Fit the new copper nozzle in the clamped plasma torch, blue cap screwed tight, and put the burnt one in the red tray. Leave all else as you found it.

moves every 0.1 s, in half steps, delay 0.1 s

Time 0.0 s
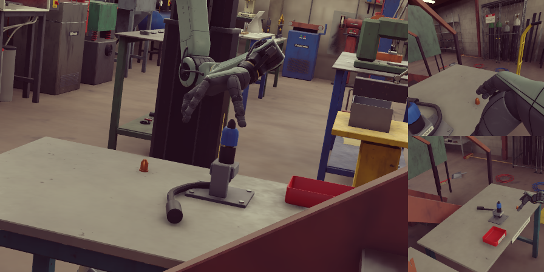C512 R514578663497576436400494497115t519487648i527625649m505626650r484626645e501566772

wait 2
Ri501500500m501500500r500488501
Ri502500500m502500500r500451492
Ri503500500m502500500r502430465
Rm502500500r503441438
Rr504473445
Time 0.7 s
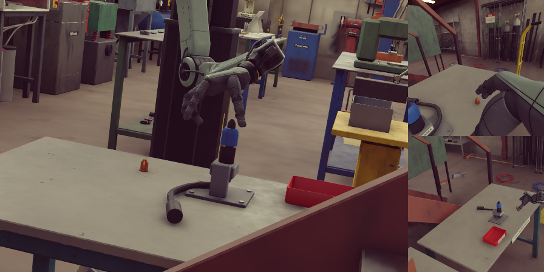C512 R514578663497576436400494498115t519487648i529625649m507626650r483576635e501566772

hold
Rr500500491
hold
R500498500
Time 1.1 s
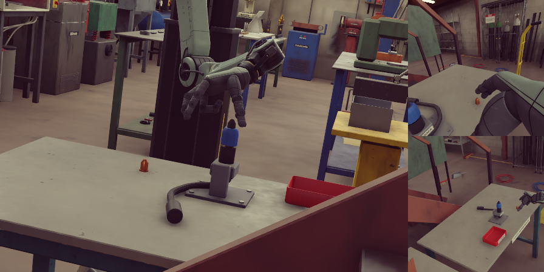C512 R514578663497576436400494498115t519487647i530625649m508626650r487549580e501566772

Re502506498
Re502512496
Re504518494
Re505522492
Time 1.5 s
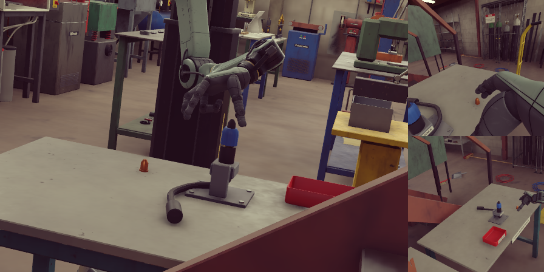C512 R514578663497576436400494497115t519487647i530625649m508626650r487549580e501567771

Re505528492
Re507530489
Re507532487
Re509532487
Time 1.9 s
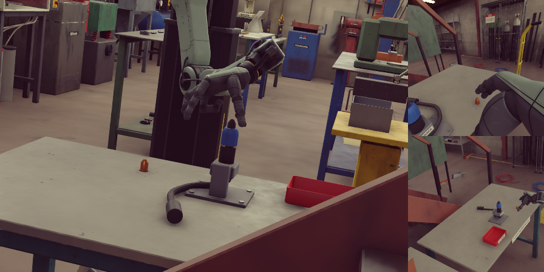C512 R514578663497576436400494497115t519487647i530625649m508626650r487549580e502573770

Re509532485
Re509532485
Re509532485
Re511532485
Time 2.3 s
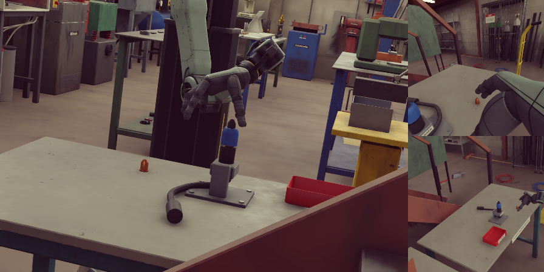C512 R514578663497577436400494497115t519487647i530625649m508626650r487549580e504580767

Re509528485
Re507522487
R500500500e507518489
Re504514494
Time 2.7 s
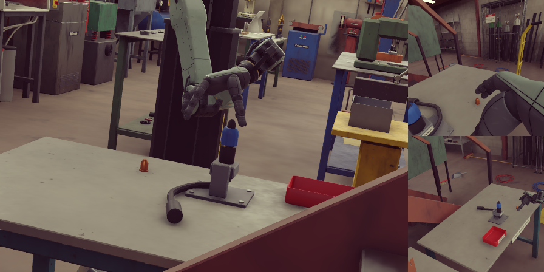C512 R514578663497576436400495497115t519487647i530625649m508626650r487549580e506586764

R500502500
hold
hold
R500490496498498502500t500503501i500494501m500497500
R503476488498496504500t500507501i500491501m500493500
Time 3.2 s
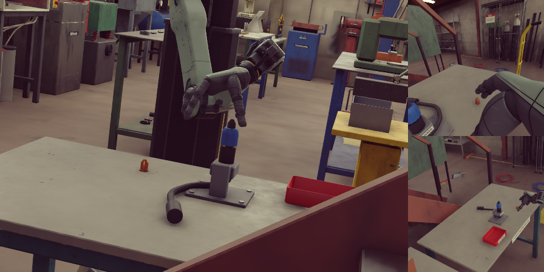C512 R514578663497576436400494497115t519487647i530625649m508626650r487549580e507588763

R510462467502492506500t500510501i500489500m500490500
R516452443507490508500t500510500i500490500m500489500
R521454422517488509500t500510500i500490500m500489500
R522460414527486508500t500510500i500490500m500489500
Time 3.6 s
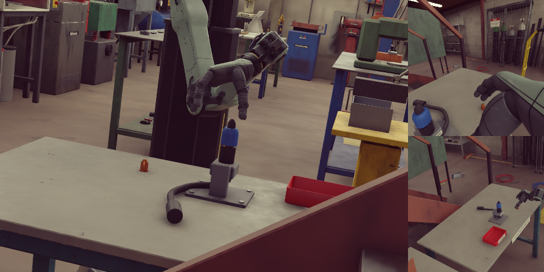C512 R516571656497577437401490492097t520497649i530612650m508615650r487549580e511583756

R519468423532486506500t500511500i500489500m500489500
R517476433534488504500t500511500i500489500m500489500
R514480441536490504500t500511500i500495500m500489500
R512484447536492502500t500509500i500496500m500495500
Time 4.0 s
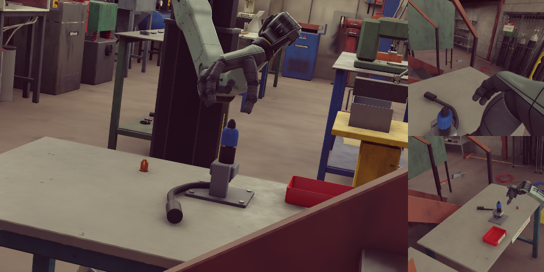C512 R521564639498590456403488480070t520510649i530598650m508601650r487549580e517567736

R513490451534492500500t500503500i500496500m500495500
R511492455532492500500t500502500
R508494463530492498500t500504500m500497500r500500499
R508498467528494498500t500499500m500499500r500499500
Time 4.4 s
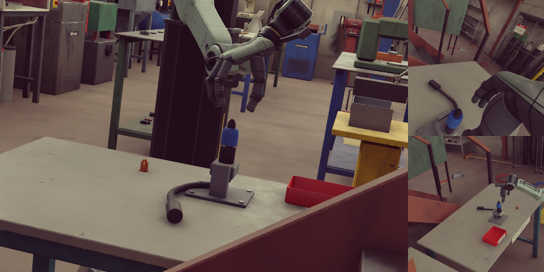C512 R523562629498598482404493472056t520518649i530593650m508594650r487549580e519548722

R506502476522496498500t500501500m500499500r500499500
R505504486514496499500m501500500r500500501
R502506494506498498500r500501500
R500502498502500498500
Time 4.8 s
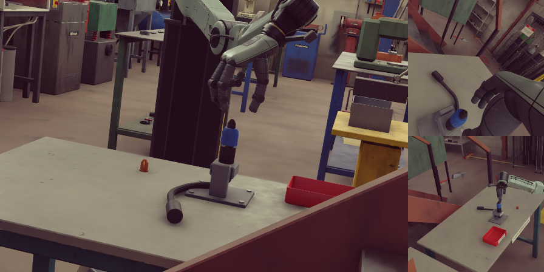C512 R525562625499600499405499468054t520519649i530593650m508592650r487548580e520532714

hold
Rm499500500
hold
R500506498
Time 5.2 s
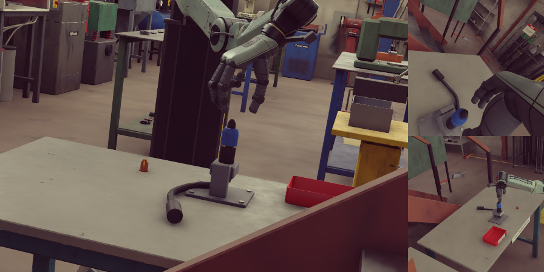C512 R525563624500600500405500468054t520519649i530592650m509592650r487549580e520531713

R496514494500502500500
R493524492500506500500
R491534491500510500500
R491540489500510500500
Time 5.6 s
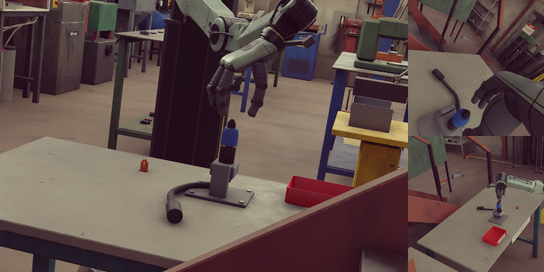C512 R524566623500600500405500470054t520519649i530592650m508592650r487549580e519530713

R493542490500510500500
R493540492500512500500t500504500i501496500m500496500
R496536494498510500500t500505500i501495500m500495500
R498530498498508500500t500505500i500494500m500495500
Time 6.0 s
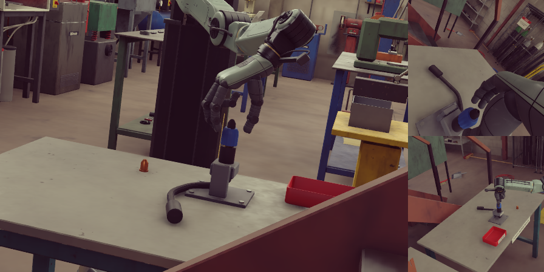C512 R522575621500600501402500478052t520520649i530592650m508592650r487549580e519525711

R500524500500506500500t500504500i500494500m500495500
R500512500t500504500i500494500m500495500
R500504500t500504500i500494500m500495500
Rt500504500i500494500m500495500
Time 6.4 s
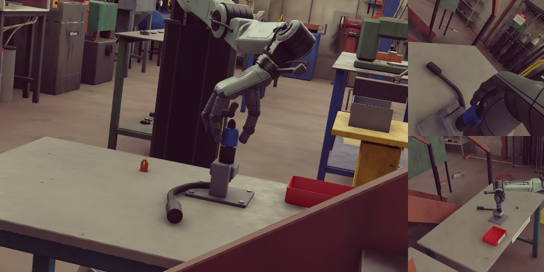C512 R522580621500600500402500483039t520526649i531584650m508585650r487549580e519521710

Rt500505500i500494500m500495500
Rt499505500i500497500m500495500
Rt500507499i499496499m500497499
R500500500500496500500t502522494i498489497m500490496r500500497
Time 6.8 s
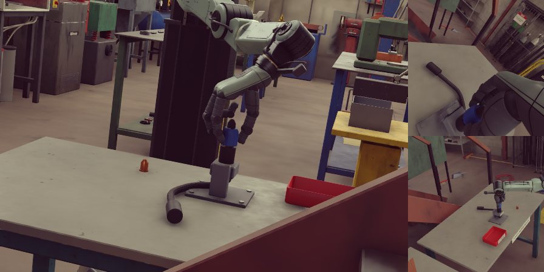C512 R522580621500600500402500483031t520529649i531579651m508580651r487549580e519521710

R500500500500490500500t503536487i497482494m500484493r500500496
R500500498500486500500t504539485i497480493m499482492
R500500498500478500500t503540484i497477492m499480491r500500497
R500500498500470500500t502539485m499480492r500500497
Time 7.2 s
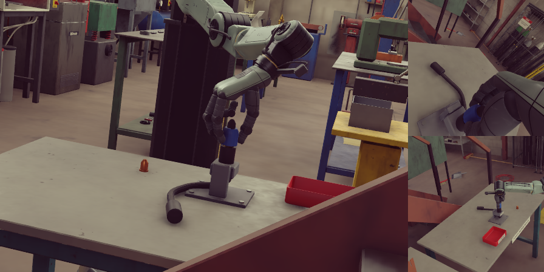C512 R522580621500600500403500475028t522532649i530579650m507579650r487549576e518527712

R500500498500462500500r500500497
R500500498500452500500m500482492r500500497
R500500498498446500500t497539484r500501497
R500500498498440498500
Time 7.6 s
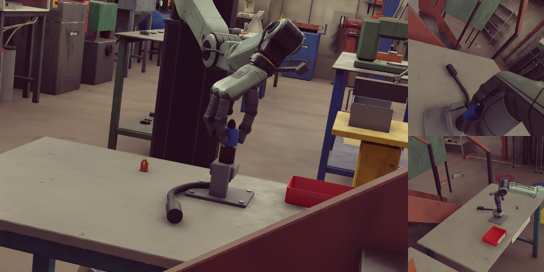C512 R522580621500600501415500447026t526532649i531578650m506577649r487549572e516542717

R500500498500430500500t495539485r500501497
R500500498500422500500
R500500498500420500500
R498500500500420500500i497479492r499501498
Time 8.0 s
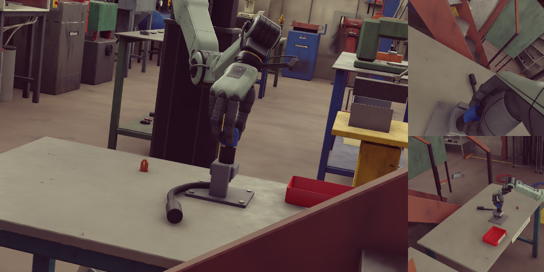C512 R523580621500600500454500411027t521532649i531577650m507579650r487550569e509557723

R496500500500420498500
R496500498500420498500
R496500498500420498500
R496500498500420498500
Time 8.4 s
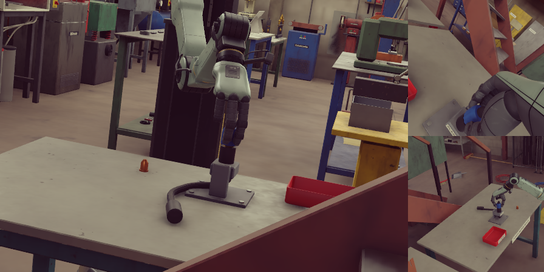C512 R523580621499600500513500401027t519531649i532577650m507579650r486551567e499562725

R496500498500422498500
R496500496500422498500
R496500496500424498500
R496500496500428498500
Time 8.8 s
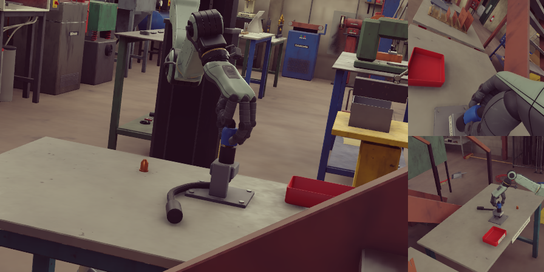C512 R523580621499600500567500425027t519531649i532577650m507579650r486551567e491558720

R496500496502430498500
R496500494502442498500
R498500494500454498500
R498500496500460500500
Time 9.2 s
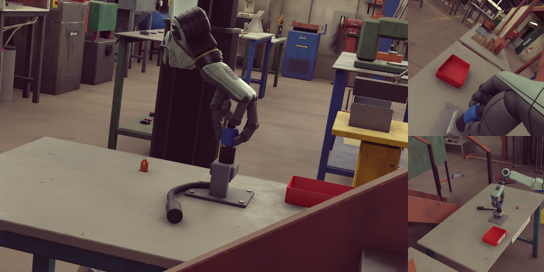C512 R523580621500600500593500464027t519531649i532577650m507579650r486551567e487544711

R498500494500462500500t501529491i497485496m500486495
R498500494500468500500t500509498i499496499m500496499
R498500494500474500500t499500500i500500499m500501500
R498500496500482500500t499499500i500500499
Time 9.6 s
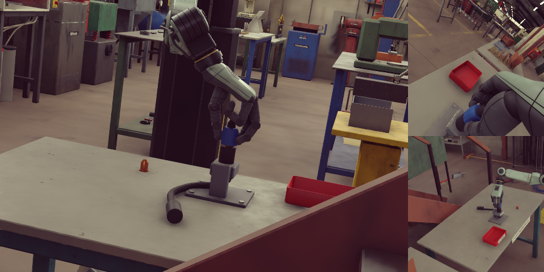C512 R522580621500600500600500490029t521530649i532578650m507579650r486551567e487530705

R498500496500492500500i500500499m500501500
Rt498500500i499500500m500501500
Rt498498499i499502500m500503500
Rt498495499i499506500m500507500r500499504
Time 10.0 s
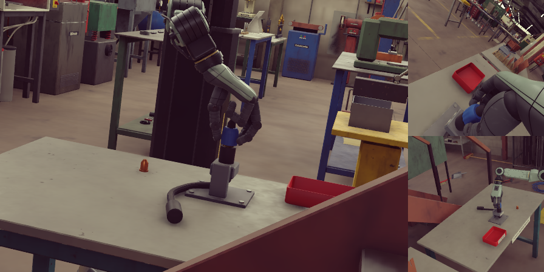C512 R522580621500600500600500496033t520528649i532581650m507581650r486551567e487521703

Rt499494499i499508500m501507500r501499506
R500500502500502500500t500497500i499506500m501504500r500500508
R500500502500510500500t501500500i499502500r500499507
R500502502500518500500i500499500r500499506
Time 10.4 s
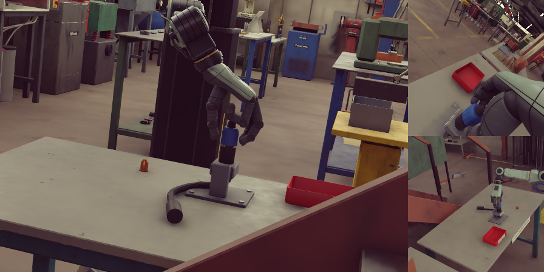C512 R522580621500600500600500494045t519523648i531588650m508588650r486550574e487523703

R500502502500526500500t500501500r501498504
R500500502502534500500
R500500502500538498500
R500500502500540500500t500501500
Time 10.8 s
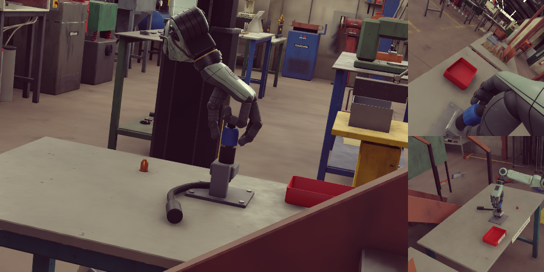C512 R522580621500600500596500473044t519524648i531587650m508588650r487548579e486537708

R500502502500550500500
R502500500500562500500
R502502500500568500500
R502500500500572500500
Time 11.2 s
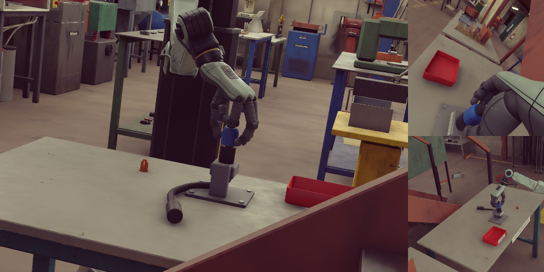C512 R522580621500600500577500436043t519525648i531587650m508588650r487548579e488552716

R500500500500576500500
R500500500500578502500
R500500500500578502500
R502500500500578502500
